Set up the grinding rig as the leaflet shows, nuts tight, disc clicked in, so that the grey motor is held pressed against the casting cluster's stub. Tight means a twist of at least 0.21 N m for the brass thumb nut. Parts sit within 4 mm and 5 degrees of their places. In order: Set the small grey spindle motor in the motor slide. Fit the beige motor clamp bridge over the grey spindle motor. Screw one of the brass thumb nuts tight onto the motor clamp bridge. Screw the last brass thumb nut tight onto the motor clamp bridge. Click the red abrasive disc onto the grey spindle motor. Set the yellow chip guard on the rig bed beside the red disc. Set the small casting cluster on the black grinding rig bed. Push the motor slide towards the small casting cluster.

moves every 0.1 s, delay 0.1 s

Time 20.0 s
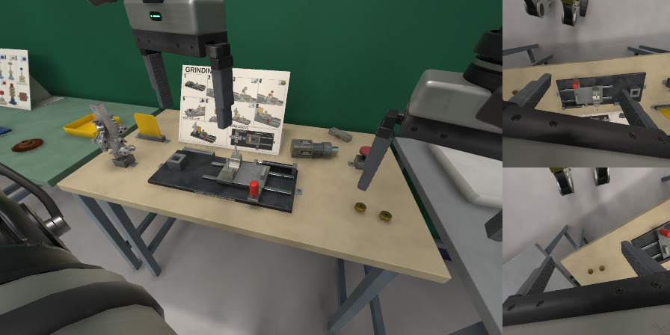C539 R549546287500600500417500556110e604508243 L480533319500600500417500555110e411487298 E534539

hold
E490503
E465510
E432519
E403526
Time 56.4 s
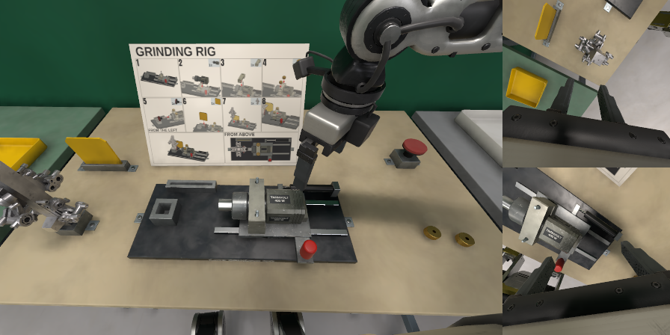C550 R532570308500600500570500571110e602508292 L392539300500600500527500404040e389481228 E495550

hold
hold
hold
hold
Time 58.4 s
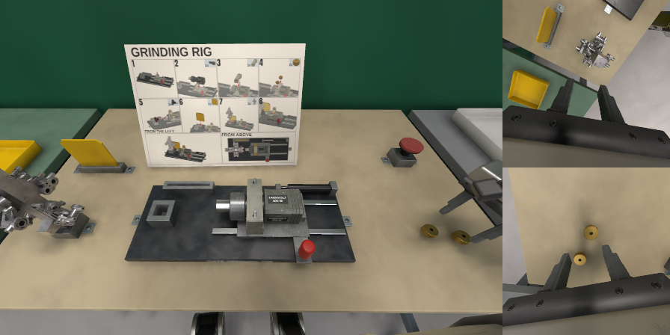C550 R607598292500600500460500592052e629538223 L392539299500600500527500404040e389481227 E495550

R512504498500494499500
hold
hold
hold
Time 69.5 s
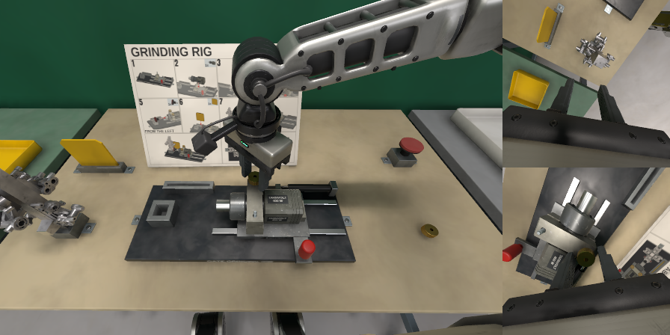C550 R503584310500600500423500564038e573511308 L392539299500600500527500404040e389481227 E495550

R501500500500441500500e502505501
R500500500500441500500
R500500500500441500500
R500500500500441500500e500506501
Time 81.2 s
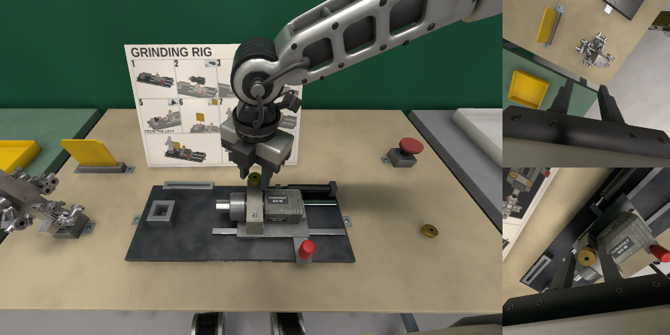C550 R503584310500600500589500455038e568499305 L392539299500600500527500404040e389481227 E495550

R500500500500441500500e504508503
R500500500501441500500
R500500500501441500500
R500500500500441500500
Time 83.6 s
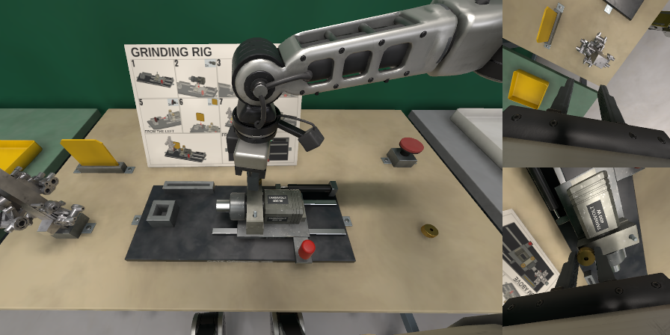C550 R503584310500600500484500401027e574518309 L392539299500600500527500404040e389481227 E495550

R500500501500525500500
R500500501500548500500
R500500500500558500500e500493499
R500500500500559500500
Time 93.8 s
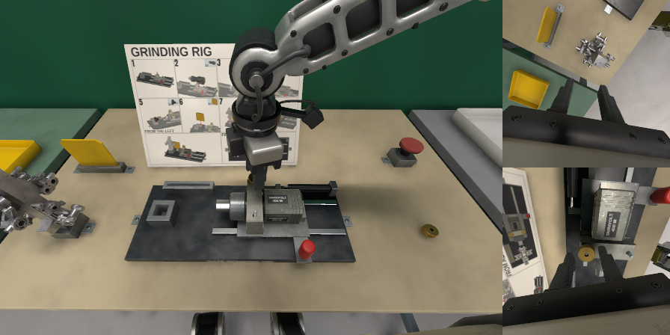C550 R503581310500600500529500404040e567494302 L392539299500600500527500404040e389481227 E495550

R500490500
hold
R500500500
hold
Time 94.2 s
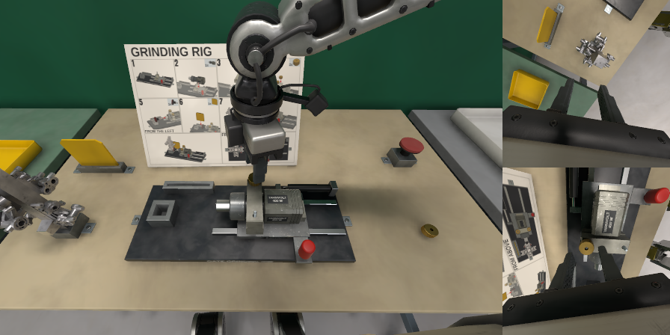C550 R503576310500600500529500404040e568492301 L392539299500600500527500404040e389481227 E495550

hold
R500495500e499493500 L500495500e500494500
R500487500e499485500 L500487500e500486500
R500480500e500479499 L500479500e500480500
R500476500e501478499 L500476500e501479500
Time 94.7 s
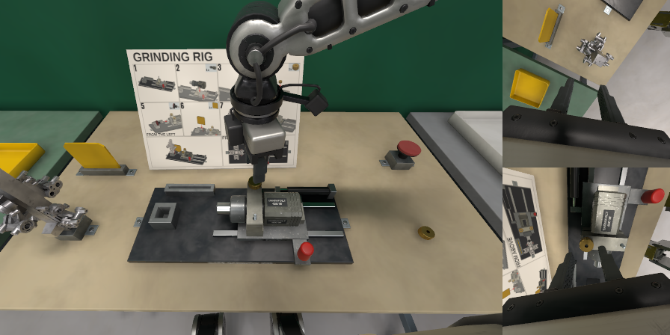C550 R503576310500600500529500404040e568493301 L392539299500600500527500404040e389482227 E495550

R500476500e501478499 L500476500e501479500
R500478500e501479500 L500478500e500479500
R500483500e499481501 L500483500e499480500
R500491500e499487502 L500491500e499486500
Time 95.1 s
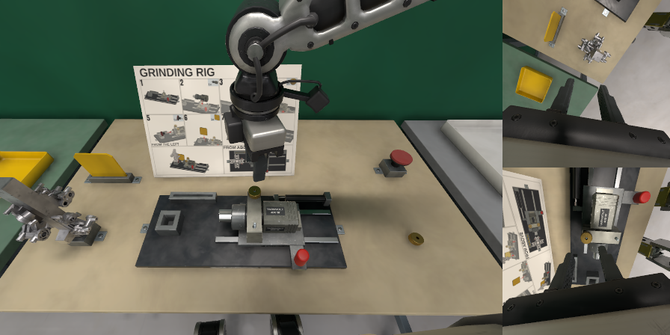C550 R503575310500600500529500404040e568491300 L391537299500600500527500404040e389481227 E495550

hold
hold
L500500500
hold
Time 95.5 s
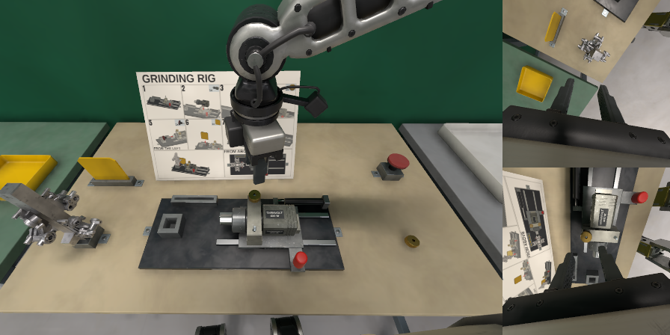C550 R503576310500600500529500404040e568492301 L392539299500600500527500404040e389481227 E495550

R500500500500500500512
R507502499500496500500
R516506497500489500500
R530512495500480500500
R542518493500471500500
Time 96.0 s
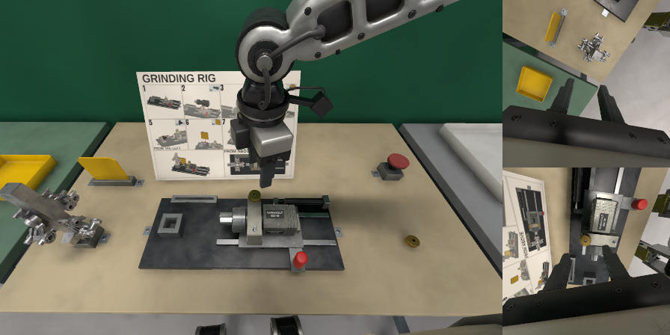C550 R506577309500600500536500407052e571492301 L392539299500600500527500404040e389481227 E495550

R552522492500464500500
R557523490500460500500
R559524489500459500500e560532477
R559524490501459500500e564545468
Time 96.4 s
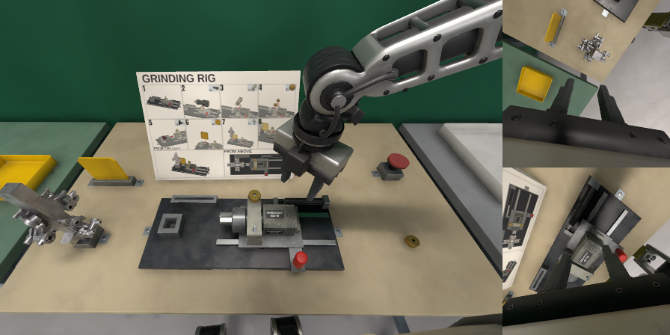C550 R528586306500600500578500437052e592500296 L392539299500600500527500404040e389481227 E495550

R559524490501459500500e561552457
R559524490501459499500e552548448
R559524491501459499500e542538441
R558523491500460499500e532529439
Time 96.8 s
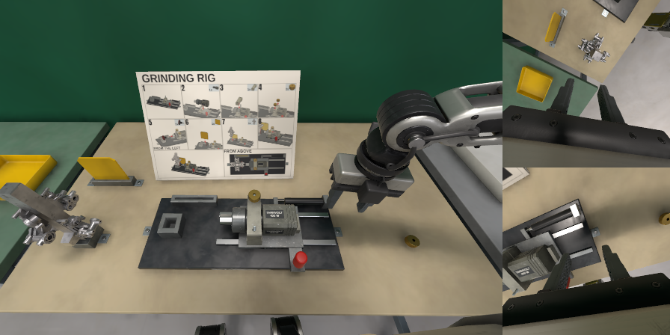C550 R553597302499600500600501494052e619520278 L392539299500600500527500404040e389481227 E495550

R557523491500460499500
R557523491500460499500
R555522491501461499500
R552521491501464499500e505506457
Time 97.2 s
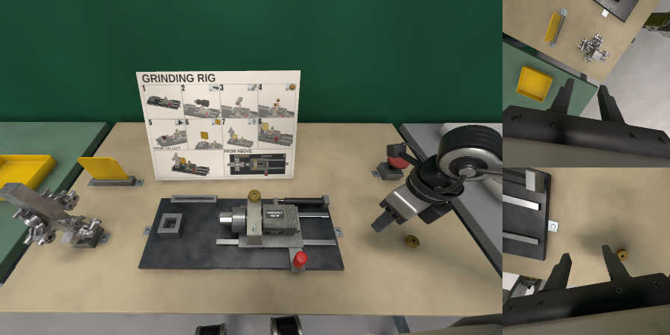C550 R579607298499600500585501552052e630531251 L392539299500600500527500404040e389481227 E495550

R543517493500470499500
R530512495500478499500
R516507498500487499500
R507502499
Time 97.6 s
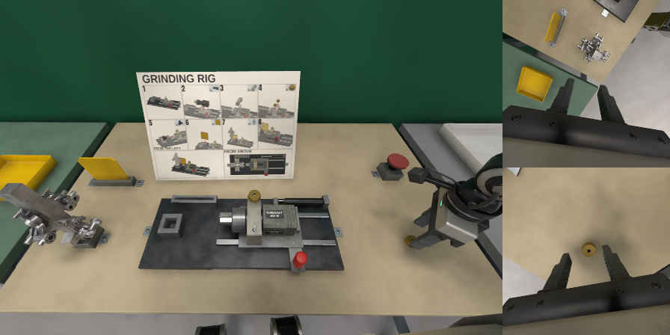C550 R597615294500600500554500584052e631533236 L392539299500600500527500404040e389481227 E495550

R501500500
hold
hold
R500500500
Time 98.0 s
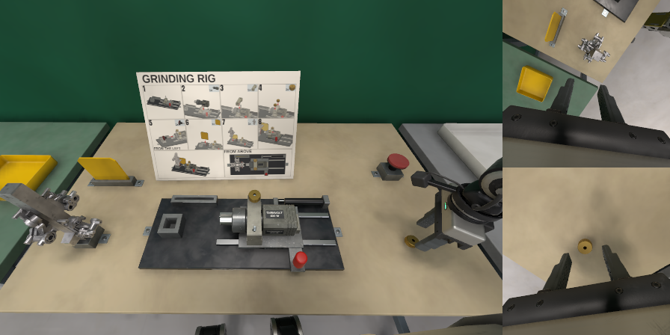C550 R599616294500600500551500586052e631533236 L392539299500600500527500404040e389481227 E495550

R500501500
R500507500
R499514499
R499516499
R499516499500499501500
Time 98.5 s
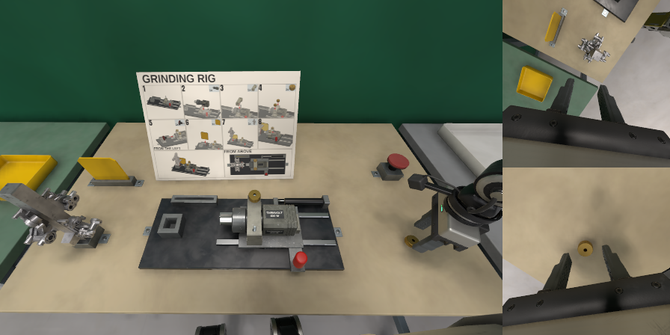C550 R599619294500600500551500586052e631533238 L392539299500600500527500404040e389481227 E495550

R500514500
R500512500
R500507500
hold
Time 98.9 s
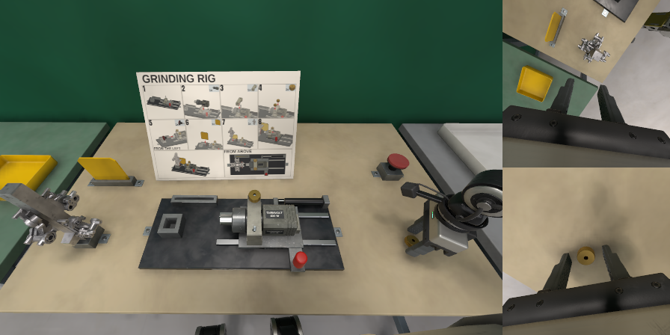C550 R599625294500600500550500587052e631533241 L392539299500600500527500404040e389481227 E495550

hold
R500500500500500500460
R500500500500500500460
R500500500500500500460
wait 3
R500500500500500500460
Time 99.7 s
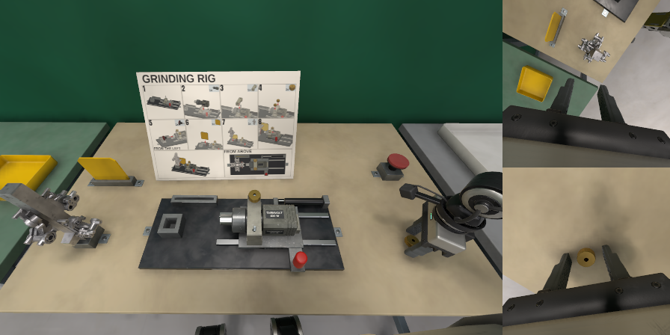C550 R599626294500600500550500587047e631533242 L392539299500600500527500404040e389481227 E495550

R500500500500500500490
R500498500500500500490
R500489500500500500490
R500480500
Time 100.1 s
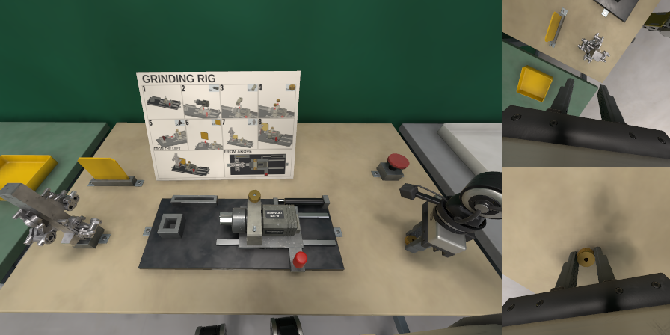C550 R599626294500600500550500587027e631533241 L392539299500600500527500404040e389481227 E495550

R500477500
R500480500
R499488500
R500496500
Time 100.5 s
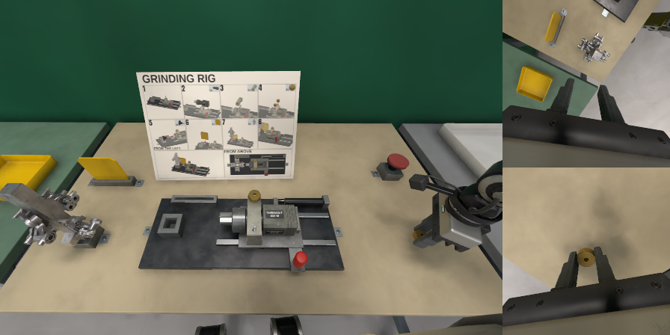C550 R599618294499600500550500587027e631532236 L392539299500600500527500404040e389481227 E495550

hold
hold
R492498500500492500500
R483496500500482500500
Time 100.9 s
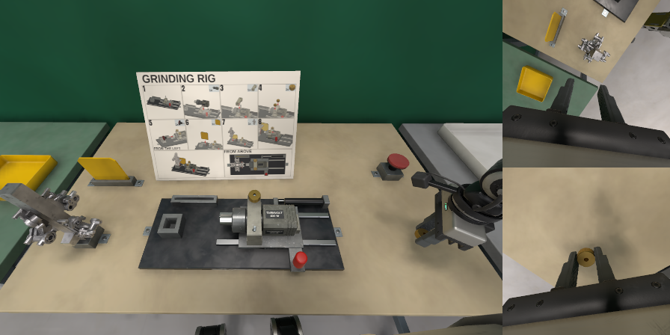C550 R598616294499600500549500587027e631532236 L392539299500600500527500404040e389481227 E495550

R474494499500471499500
R466491499500462500500
R461489500500457500500
R459488499500454500500
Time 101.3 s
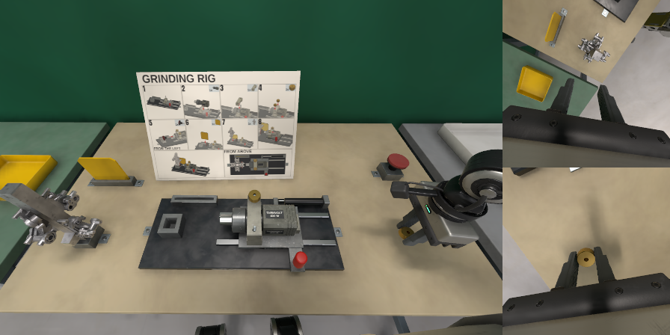C550 R586613293500600500502500600027e631532242 L392539299500600500527500404040e389481227 E495550

R459486499500454500500
R459484499500454500500
R459483499500454500500
R459483499500454501500
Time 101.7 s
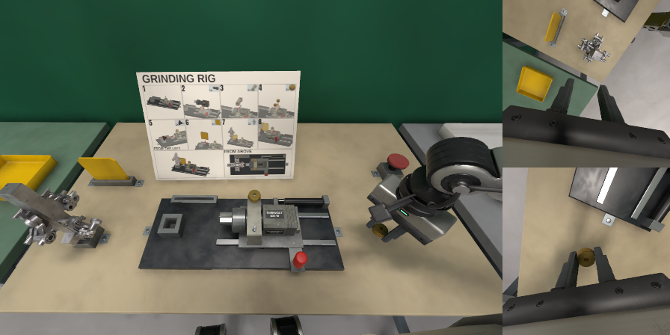C550 R570607293500600500443500582027e628532256 L392539299500600500527500404040e389481227 E495550

R459482500500455501500e482492545
R459481499500455500500e475488547
R459481499500454500500e471489546
R459481499500454500500e469488543
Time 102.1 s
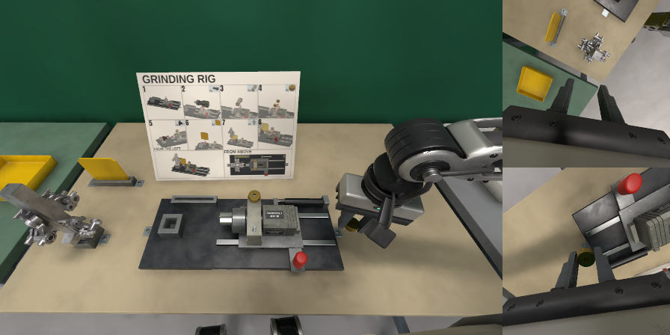C550 R552599293500600500404500526027e620529276 L392539299500600500527500404040e389481227 E495550

R460481499500454500500e465485540
R459482499500454500500
R459484499500454500500
R459487499500454501500
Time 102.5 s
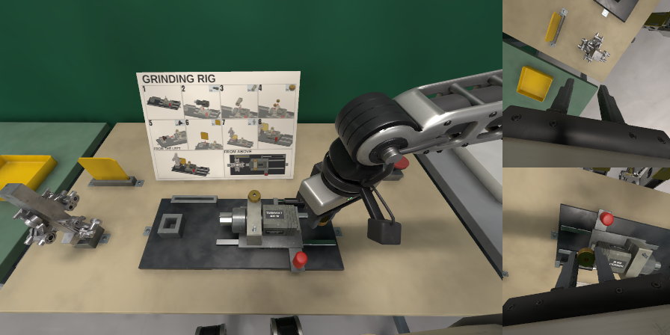C550 R531590292500600500414501449027e605523294 L392539299500600500527500404040e389481227 E495550

R459494499500454501500
R460502499500455500500e455497522
R461509500500457500500
R464514500500460500500
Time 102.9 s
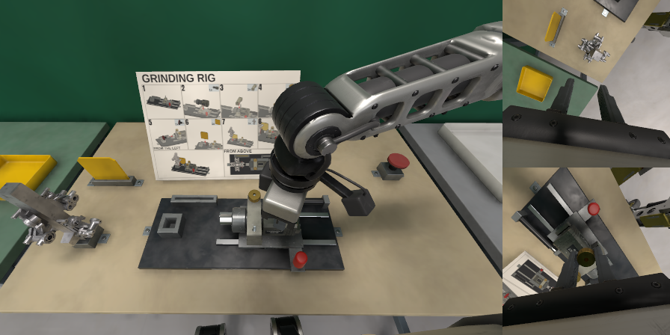C550 R514588292500600500466500406027e585520306 L392538299500600500527500404040e389481227 E495550

R473513499500469501500
R484510499501480501500
R493505500501491501500
R498502500
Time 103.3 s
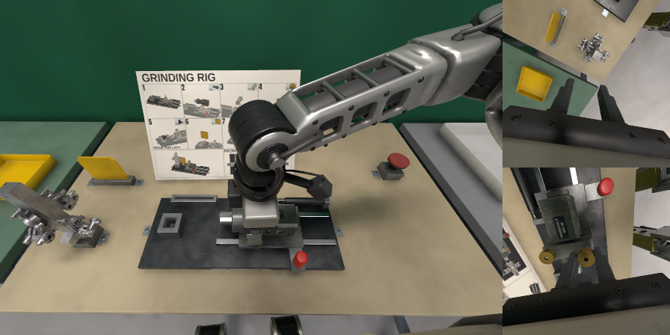C550 R503593291500600500506500400027e572523310 L392538299500600500527500404040e389481227 E495550

R500500500500500500500
R500500500
hold
R500503501499497500500
R500507501499494499500
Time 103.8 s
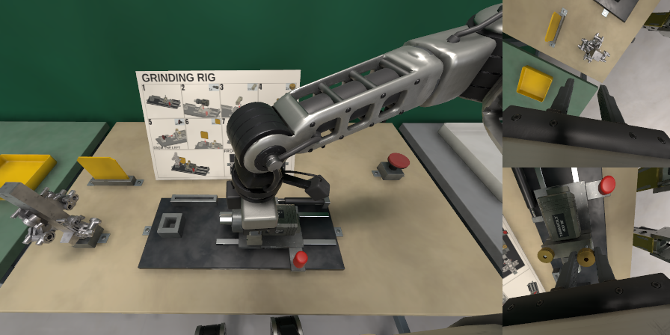C550 R503593291500600500508500400027e571524311 L392538299500600500527500404040e389481227 E495550

R500509500
R500509500500498500500
R500509500
R500508500500504500500
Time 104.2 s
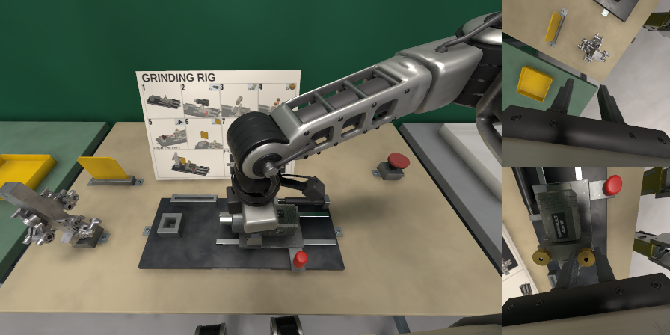C550 R503597291500600500513499401027e571526311 L392538299500600500527500404040e389481227 E495550

R500505500500525500500
R500502500500547500500
R500500500500557500500
R500500500500559500500
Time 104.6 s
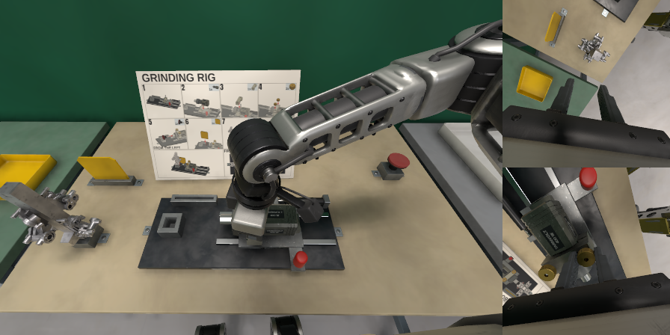C550 R503599291500600500466500406027e571528311 L392538299500600500527500404040e389481227 E495550

R500500500500559500500e500503499
R500500500500559499500
R500500500500559499500
R500500500500559500500
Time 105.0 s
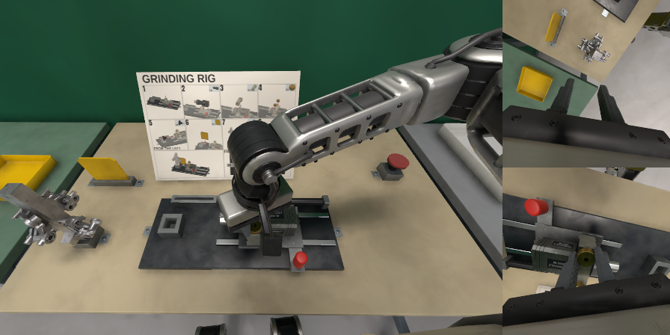C550 R503600291500600500405500468027e571531311 L392539299500600500527500404040e389481227 E495550

R499500500500559500500
R499500500500560500500
R499500500500560500500e500503500
R499500500500559500500
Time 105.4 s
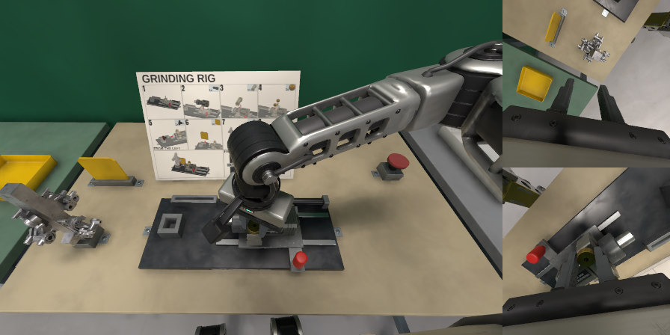C550 R503600291500600500416500554027e571534311 L392539299500600500527500404040e389481227 E495550

R499500500500559500500
R499500500500559500500
R499500500500559500500
R499500501500559500500
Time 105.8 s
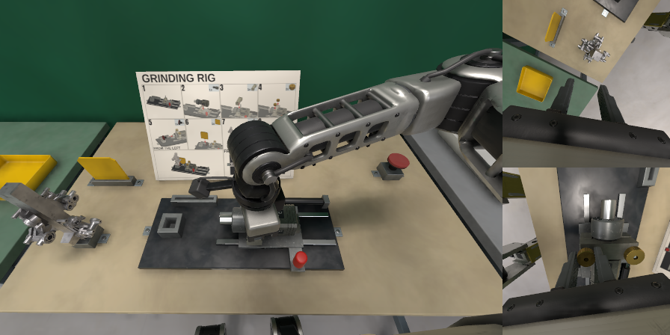C550 R503600291500600500490500599027e572536310 L392539299500600500527500404040e389481227 E495550

R499500501500559500500
R499500501500559500500e499506499
R499500501500559500500
R499500501500559500500
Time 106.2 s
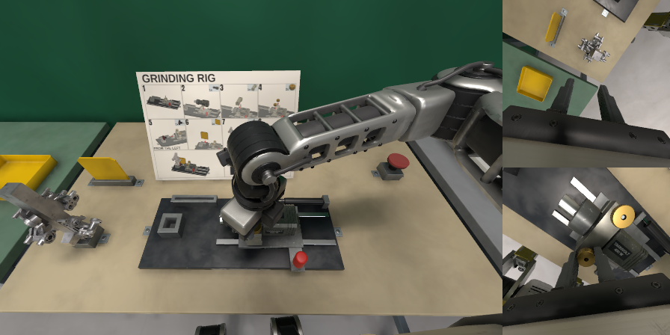C550 R503600291501600500571500570027e572540310 L392539299500600500527500404040e389481227 E495550

R500500501500560500500
R500500501500560500500
R500500501500559500500e502505499
R500500501500559500500
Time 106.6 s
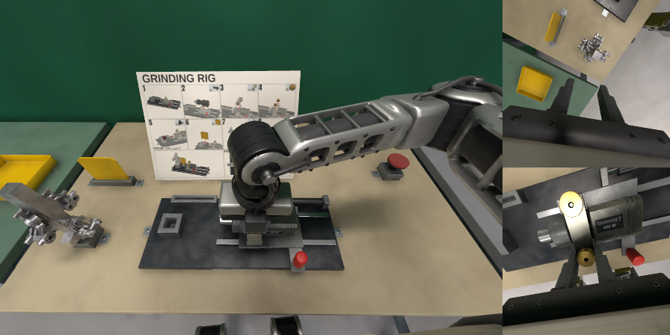C550 R503600291501600500599499488027e573544309 L392539299500600500527500404040e389481227 E495550

R500500501500559500500
R500500501500555500500
R500500501500535500500
hold
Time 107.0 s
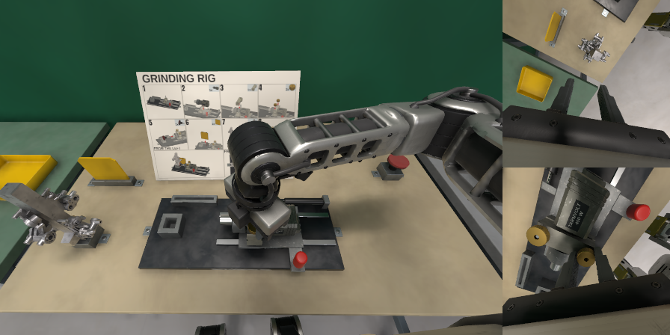C550 R503600291500600500559500419027e573547308 L392539299500600500527500404040e389481227 E495550

hold
hold
R500500501500500500511
hold
hold
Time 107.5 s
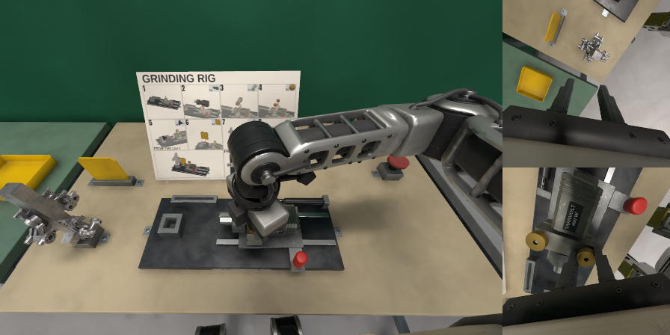C550 R503600292500600500555500416032e573548308 L392539299500600500527500404040e389481227 E495550

hold
R500500499500486500500
R500500499500463500500
R500500500500447500500
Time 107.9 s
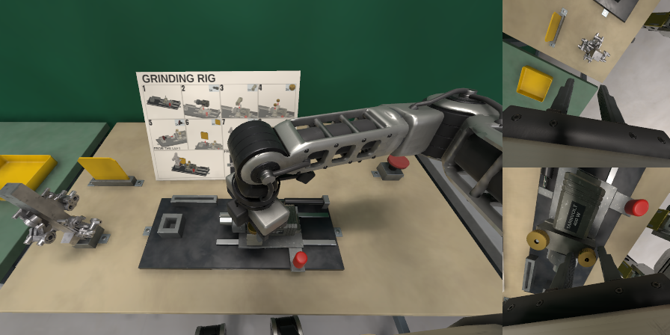C550 R503600292501600500561500421038e573547308 L392539299500600500527500404040e389481227 E495550

R500500500500441500500
R500500500500440500500
R500500499500441500500e498489502
R500500500500441500500
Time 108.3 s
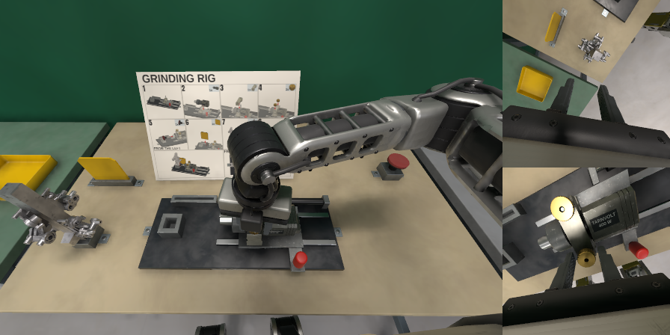C550 R503600292501600500600499494038e573544309 L392539299500600500527500404040e389481227 E495550

R500500500499441500500
R499500500499441500500
R500500500500441501500
R500500500500441501500
